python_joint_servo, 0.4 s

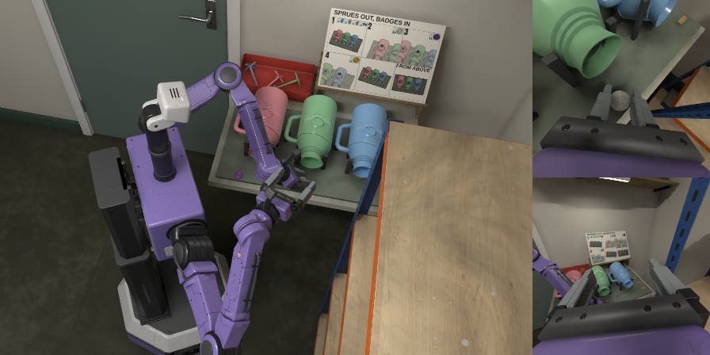R joints 150 97 87 138 90 56 -3, 382 -215 481, 80 59 -7, 59 -78 20, 94. L joints 112 16 60 111 30 86 88, 534 23 63, 70 8 -71, 11 -99 0, 34. Torso joints 638. Base. Camera -5 -954 1777, 20 50 -84, 95 -32 4
right.servo_j([2.619, 1.691, 1.520, 2.416, 1.567, 0.975, -0.051])
right.gripper.move(0.094)
left.servo_j([1.947, 0.283, 1.049, 1.945, 0.520, 1.492, 1.537])
left.gripper.move(0.034)
torso.move(0.638)
base.move(0.000, 0.000, 0.000)

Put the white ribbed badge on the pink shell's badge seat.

right.servo_j([2.620, 1.692, 1.521, 2.416, 1.567, 0.977, -0.051])
left.servo_j([2.170, 0.436, 1.075, 2.152, 0.648, 1.760, 1.556])
left.gripper.move(0.025)
